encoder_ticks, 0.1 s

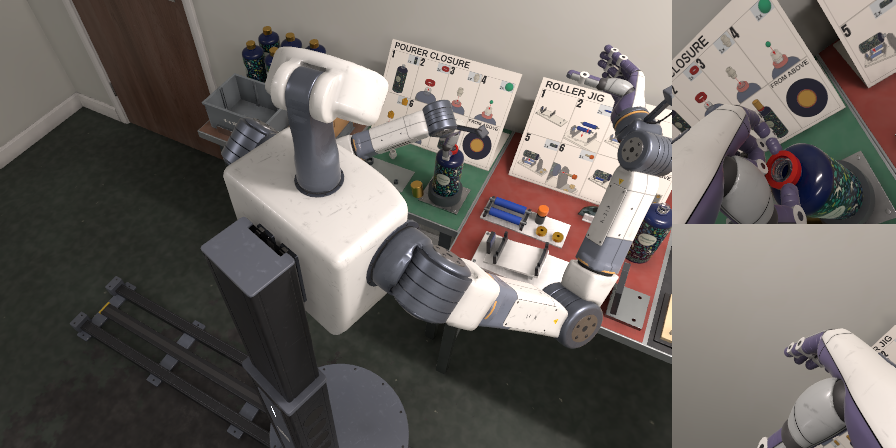R joints 45 27 -3 103 -101 57 -106, 614 -157 1392, 8 99 13, 100 -7 -5, 96, tips 15 -12 123, 21 106 124, 4 106 125, -13 107 122, -28 104 102. L joints 40 16 -41 96 5 -96 57, 613 124 988, 1 1 -100, -94 -35 -2, 20, tips 17 -23 107, 17 -70 108, 6 -45 64, -10 -42 57, -21 -41 52. Torso joints 809. Base. Camera -311 -470 2012, 40 49 -78, 72 -69 -6
2558,2358,2011,3221,901,2697,846,96,15,-12,123,21,106,124,4,106,125,-13,107,122,-28,104,102,2498,2232,1577,3138,2105,956,2701,20,17,-23,107,17,-70,108,6,-45,64,-10,-42,57,-21,-41,52,809,0,0,2048

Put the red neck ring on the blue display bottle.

2558,2358,2012,3220,902,2697,845,96,15,-12,123,21,106,124,4,106,125,-13,107,122,-28,104,102,2495,2231,1579,3132,2109,959,2701,5,17,-26,106,18,-65,107,6,-45,64,-10,-42,57,-21,-41,52,809,0,0,2048
